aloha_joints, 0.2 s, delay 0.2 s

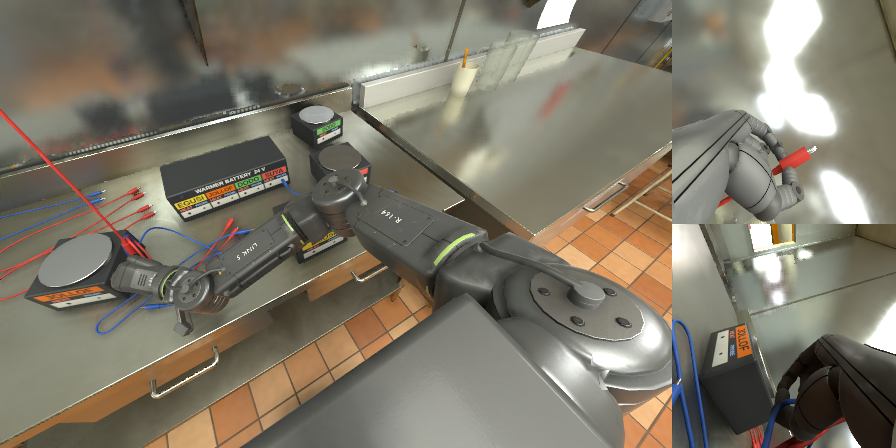R joints 72 4 -107 90 -24 -50 77, 527 202 96, 74 26 -61, 24 76 61, 0, tips 14 34 90, 16 42 91, 5 38 53, -9 36 47, -18 35 43. L joints 132 17 -51 48 56 -38 118, 536 108 932, 38 -81 46, -84 -50 -19, 2, tips 17 -29 90, 16 -49 92, 5 -38 53, -8 -36 47, -18 -35 43. Torso joints 791. Base. Head -30 51. Camera 120 -37 555, 54 -32 -78, -51 -86 0
[2.299, 0.294, -0.885, 0.833, 0.979, -0.668, 2.056, 0.02, 0.017, -0.029, 0.090, 0.016, -0.049, 0.092, 0.005, -0.038, 0.053, -0.008, -0.036, 0.047, -0.018, -0.035, 0.043, 1.261, 0.062, -1.870, 1.571, -0.424, -0.869, 1.339, 0.00, 0.014, 0.034, 0.090, 0.016, 0.042, 0.091, 0.005, 0.038, 0.053, -0.009, 0.036, 0.047, -0.018, 0.035, 0.043, 0.791, 0.000, 0.000, 0.000, -0.530, 0.894]

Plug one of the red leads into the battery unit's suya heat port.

[2.301, 0.292, -0.885, 0.827, 0.981, -0.668, 2.052, 0.00, 0.018, -0.037, 0.086, 0.017, -0.041, 0.087, 0.005, -0.038, 0.052, -0.008, -0.036, 0.047, -0.018, -0.035, 0.043, 1.225, 0.032, -1.890, 1.524, -0.469, -0.871, 1.369, 0.30, 0.012, 0.008, 0.099, 0.012, 0.072, 0.099, 0.005, 0.037, 0.060, -0.009, 0.033, 0.052, -0.017, 0.033, 0.048, 0.790, 0.000, 0.000, 0.000, -0.530, 0.894]
